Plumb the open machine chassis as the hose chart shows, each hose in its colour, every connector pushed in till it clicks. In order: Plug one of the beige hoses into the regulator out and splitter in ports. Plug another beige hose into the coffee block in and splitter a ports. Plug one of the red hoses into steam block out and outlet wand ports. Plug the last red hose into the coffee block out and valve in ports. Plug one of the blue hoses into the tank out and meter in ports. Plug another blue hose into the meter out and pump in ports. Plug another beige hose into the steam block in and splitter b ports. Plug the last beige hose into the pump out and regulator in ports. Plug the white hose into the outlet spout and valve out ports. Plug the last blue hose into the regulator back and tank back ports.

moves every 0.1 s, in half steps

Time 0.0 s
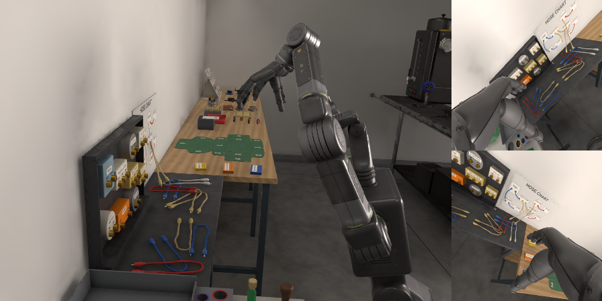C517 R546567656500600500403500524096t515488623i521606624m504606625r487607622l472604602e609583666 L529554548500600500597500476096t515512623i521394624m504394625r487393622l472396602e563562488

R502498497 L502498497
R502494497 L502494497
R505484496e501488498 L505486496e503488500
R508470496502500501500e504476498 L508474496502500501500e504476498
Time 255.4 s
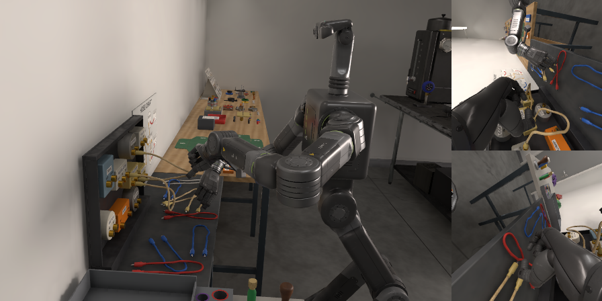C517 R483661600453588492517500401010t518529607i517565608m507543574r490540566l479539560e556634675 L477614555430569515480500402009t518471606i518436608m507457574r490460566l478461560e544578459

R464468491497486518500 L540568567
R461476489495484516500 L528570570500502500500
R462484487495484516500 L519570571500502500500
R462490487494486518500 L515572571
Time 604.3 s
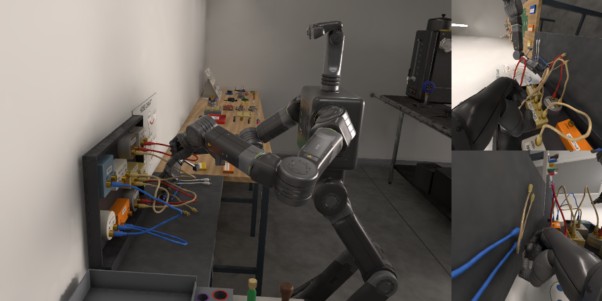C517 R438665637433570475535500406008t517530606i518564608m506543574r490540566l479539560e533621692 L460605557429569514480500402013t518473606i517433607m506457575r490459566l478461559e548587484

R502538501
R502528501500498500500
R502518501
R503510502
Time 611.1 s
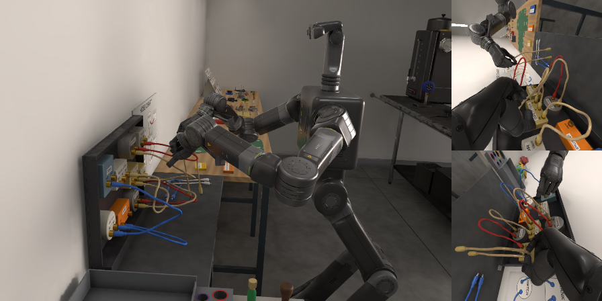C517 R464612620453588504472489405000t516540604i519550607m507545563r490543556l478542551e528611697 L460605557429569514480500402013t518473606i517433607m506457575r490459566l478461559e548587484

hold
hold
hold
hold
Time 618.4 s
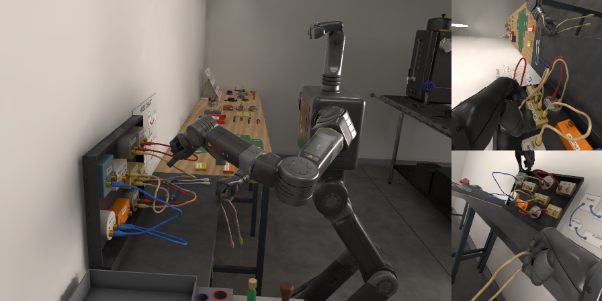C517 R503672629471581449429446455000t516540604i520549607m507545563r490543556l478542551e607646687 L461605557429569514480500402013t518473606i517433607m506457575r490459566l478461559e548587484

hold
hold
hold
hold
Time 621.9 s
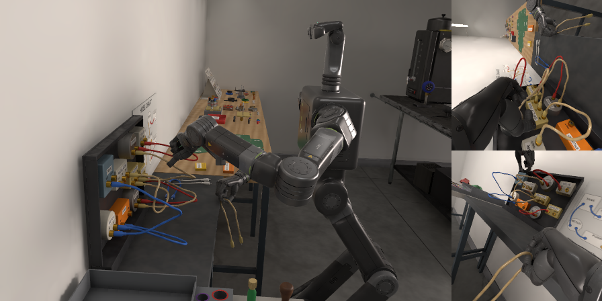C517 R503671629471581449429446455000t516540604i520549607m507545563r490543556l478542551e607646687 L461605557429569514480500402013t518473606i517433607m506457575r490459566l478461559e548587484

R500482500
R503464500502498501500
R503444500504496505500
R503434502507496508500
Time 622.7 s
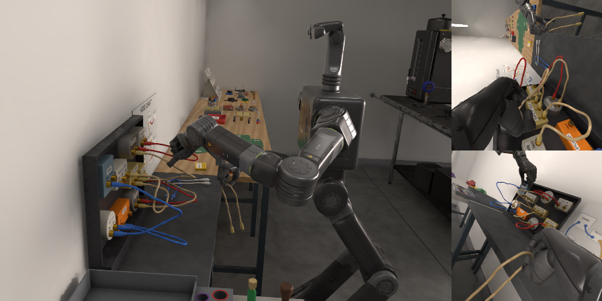C517 R504654629466582454436444448000t516540604i520549607m507545563r490543556l478542551e606646688 L461605557429569514480500402013t518473606i517433607m506457575r490459566l478461559e548587484

R502458501507496510500e490498513
R502460501507496510500
R502460501506494512500
R502462501506494512500
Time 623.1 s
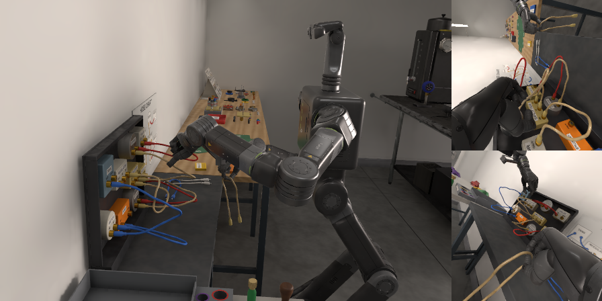C517 R504646629461581457442442443000t516540604i520549607m507545563r490543556l478542551e604646690 L461605557429569514480500402013t518473606i517433607m506457575r490459566l478461559e548587484

R502462501508494513500
R502462501508496513500
R500462500506496512500
R500462500506494512500
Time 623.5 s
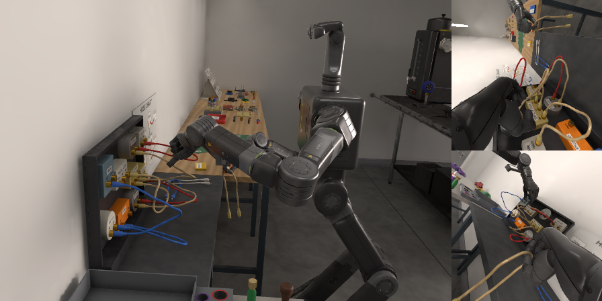C517 R504638629455580459450440438000t516540604i520549607m507545563r490543556l478542551e601646691 L461605557429569514480500402013t518473606i517433607m506457575r490459566l478461559e548587484

R499462502506494512500
R499460502506494512500e480496517
R498460503505496514500e480496517
R498460503503496512500
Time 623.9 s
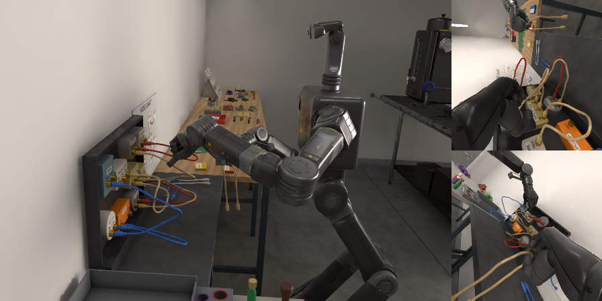C517 R504630629450577461458439433000t516540604i520549607m507545563r490543556l478542551e597645694 L461605557429569514480500402013t518473606i517433607m506457575r490459566l478461559e548587484

R494460508503496512500
R489458512503496512500
R485460514503496512500
R484460515503496512500
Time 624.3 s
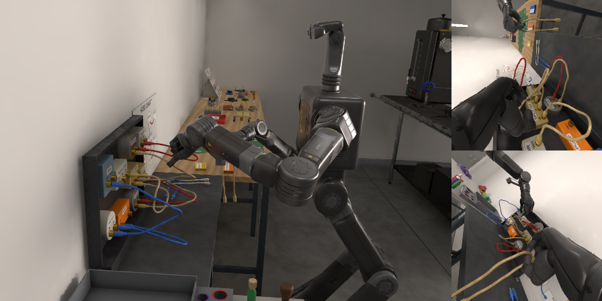C517 R502622631444573462465437430000t516540604i520549607m507545563r490543556l478542551e591645697 L461605557429569514480500402013t518473606i517433607m506457575r490459566l478461559e548587484

R476456522503496512500
R467452531502496511500e454480535
R466456532501496508500e455480534
R474468528499498504500e465484524
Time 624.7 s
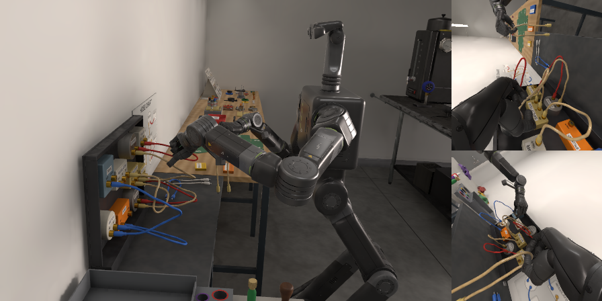C517 R496612636440570461472436428000t516540604i520549607m507545563r490543556l478542551e582641703 L461605557429569514480500402013t518473606i517433607m506457575r490459566l478461559e548587484

R485484516e482494511
Re493498502
hold
hold
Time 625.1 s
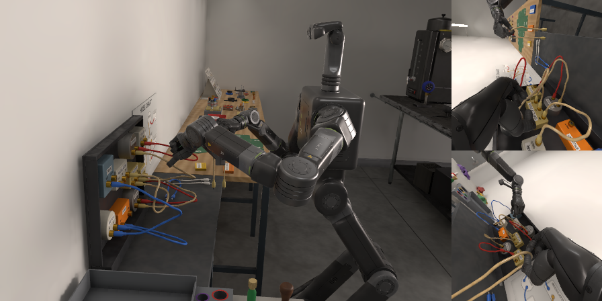C517 R494610638439569461473436428000t516540604i520549607m507545563r490543556l478542551e580640704 L461605557429569514480500402013t518473606i517433607m506457575r490459566l478461559e548588484

hold
hold
hold
hold
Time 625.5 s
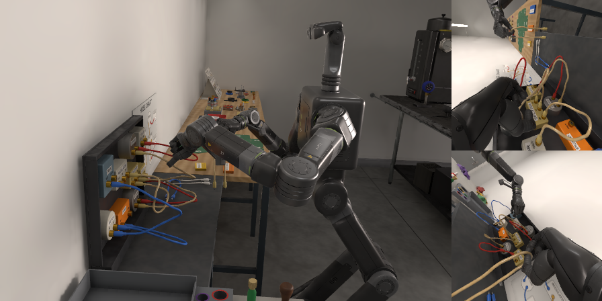C517 R494611638439569461473436429000t516540604i520549607m507545563r490543556l478542551e580640704 L461605557429569514480500402013t518473606i517433607m506457575r490459566l478461559e548587484

R502500501
hold
hold
hold
hold
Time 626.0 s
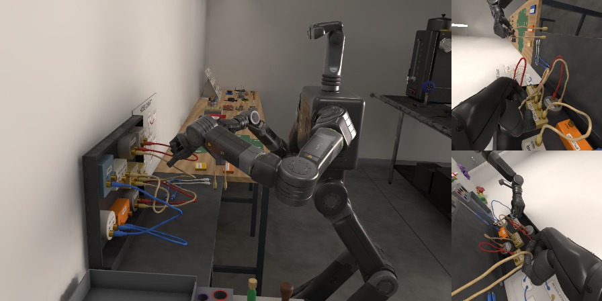C517 R494611638439569461473436429000t516540604i520549607m507545563r490543556l478542551e580641704 L461605557429569514480500402013t518473606i517433607m506457575r490459566l478461559e548587484

hold
hold
hold
hold
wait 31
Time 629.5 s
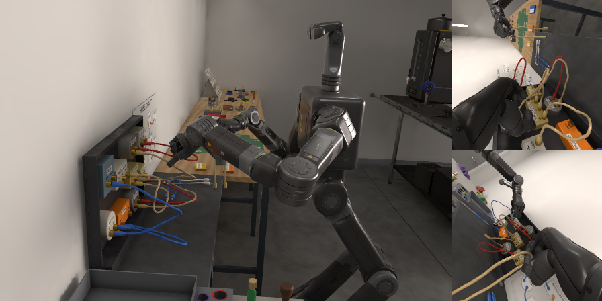C517 R494611638439569461473436429000t516540604i520549607m507545563r490543556l478542551e580641704 L461605557429569514480500402013t518473606i517433607m506457575r490459566l478461559e548587484

R490498490
R475500479
R461502469501500498500
R451502461504500498500
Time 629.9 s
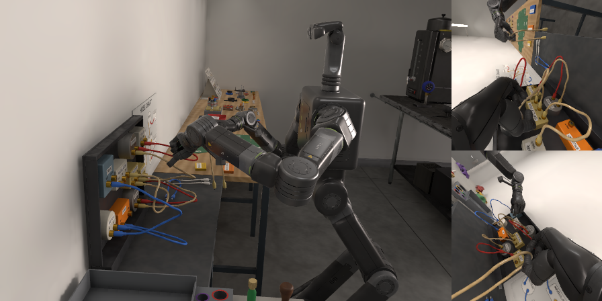C517 R488611633440570461472436428000t516540604i520549607m507545563r490543556l478542551e575641701 L461605558429569514480500402013t518473606i517433607m506457575r490459566l478461559e548587484

R445502454507500498500
R440502450510502497500t502506498i501493496
R437504451511502496500t503508497i502492495
R439502452511500496500t503509496i502490494
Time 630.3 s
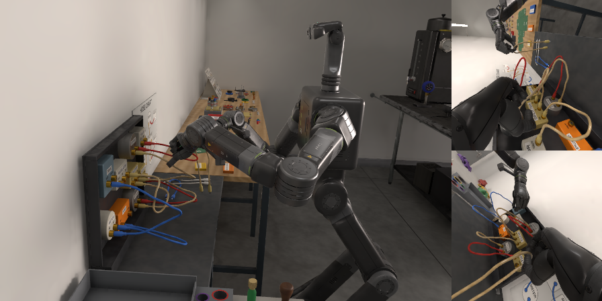C517 R476612623442574467470442424000t516540604i519549607m507545563r490543556l478542551e560641691 L460605557429569514480500402013t518473606i517433607m506457575r490459566l478461559e548587484

R437504454511500496500t503511495i502489492e429478462
R435504457511500496500t504512494i503488491e433474463
R433504460510502497500t504514493i503487490e439472462
R433506466507502498500
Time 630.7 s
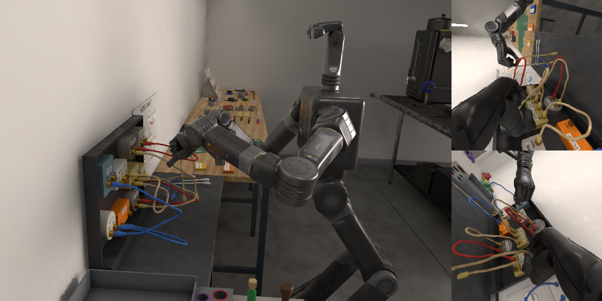C517 R462614614444578472468449420000t516541604i520549607m507545563r490543556l478542551e546636683 L460605557429569514480500402013t518473606i517433607m506457575r490459566l478461559e548587484

R441516482504500498500t504513493
R455526504
R479532535500502500500
R502534558t503509496i502490494
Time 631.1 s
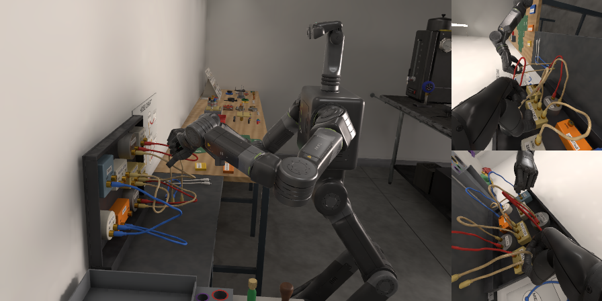C517 R454620616445579474467451419000t516541604i520549607m507545563r490543556l478542551e542633681 L460606557429569514480500402013t518473606i517433607m506457575r490459566l478461559e548587484

R518528573500504497500t502505499i501494497
R523518577501504496500
R524518575501504496500
R525524573500504493500
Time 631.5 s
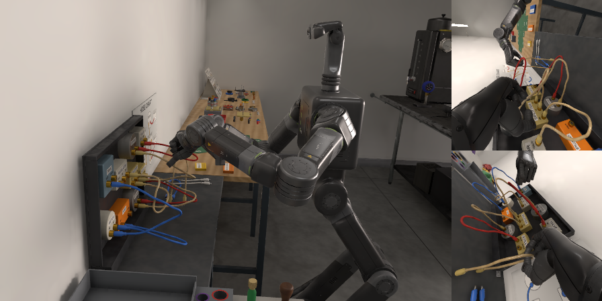C517 R458625631446581475464452420000t516540605i520549608m507545563r490543556l478542551e550636691 L460605557429569514480500402013t518473606i517433607m506457575r490459566l478461559e548587484

R528530570500506493500t502508496i501492494
R532534568500506493500t503509495i502490493
R535540561500506493500t503511494i502489492e552504544
R537544557500506493500t503512493i502488491
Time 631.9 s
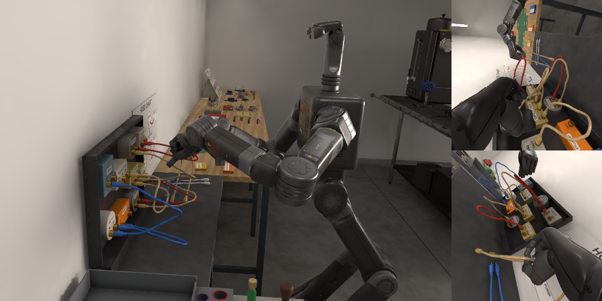C517 R465633645450583478458454422000t516541605i520549607m507545563r490543556l478542551e560637700 L460605557429569515480500402013t518473606i517433607m506457575r490459566l478461559e548587484

R540548550500506493500t504513492i503487490
R543548539499506492500t504514492i503486490
R529530524
hold
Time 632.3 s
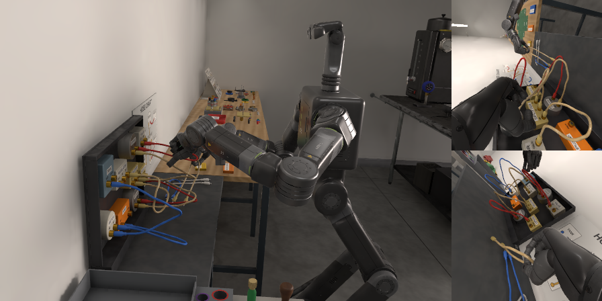C517 R471641652452585479453455424000t516541605i520549608m507545563r490543556l478542551e571638705 L461605558429569514480500402013t518473606i517433607m506457575r490459566l478461559e548587484

Ri503486489
hold
Rt504515492
hold
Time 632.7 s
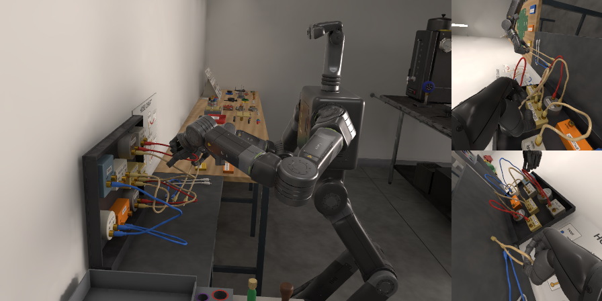C517 R471641651453586479453456424000t516541605i520549608m507545563r490543556l478542551e571638705 L460605557429569514480500402013t518473606i517433607m506457575r490459566l478461559e548587484

hold
Rt504515491
hold
hold
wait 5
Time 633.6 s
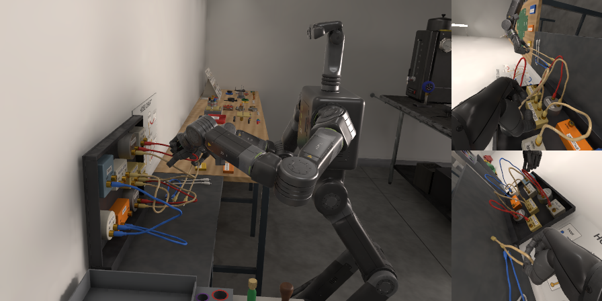C517 R471641651453586479453456424000t516541605i520549608m507545563r490543556l478542551e571638705 L460605558429569514480500402013t518473606i517433607m506457575r490459566l478461559e548587484

hold
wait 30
R513508502
R526516505
R541528505501502498500
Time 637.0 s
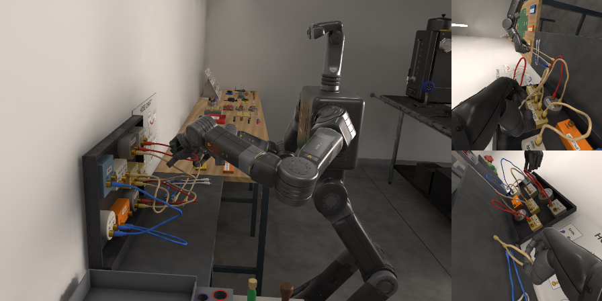C517 R474643652453586479453456424000t516541605i520549608m507545563r490543556l478542551e574639705 L460605557429569514480500402013t518473606i517433607m506457575r490459566l478461559e548587484

R549534504500504497500
R557542500499506494500
R558548496499508494500
R558550486498510493500
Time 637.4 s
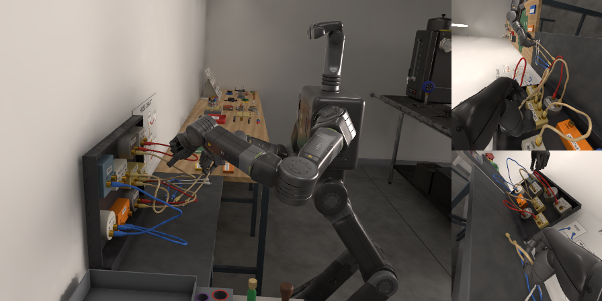C517 R485651652455587481449457426000t516541605i520549608m507545563r490543556l478542551e587641705 L461605558429569514480500402013t518473606i517433607m506457575r490459566l478461559e548587484

R555550476498512493500t503511494i502489492
R551546465499512492500t503506497i502493495
R548544459497512490500
R543540449497510490500e546516445
